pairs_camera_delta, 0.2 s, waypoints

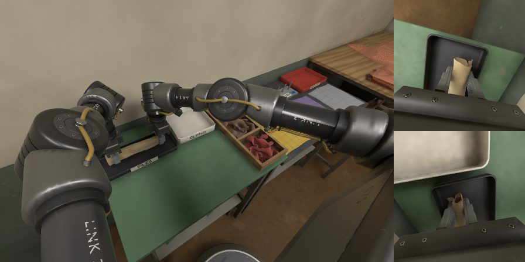R -159 36 759, -8 70 71, 56 62 -55, 19. L -313 99 679, -9 69 72, -56 -63 54, 32. Base. Camera 615, 5 -67 -74

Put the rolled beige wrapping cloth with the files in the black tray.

R: position x=-1 y=-1 z=-1 rotation rx=+0.8 ry=+0.4 rz=-0.3 grip=-2 | L: position x=+2 y=+0 z=-2 rotation rx=+0.0 ry=+0.1 rz=+0.1 grip=-3 | base forward=+0 left=+0 turn_left=+0.0
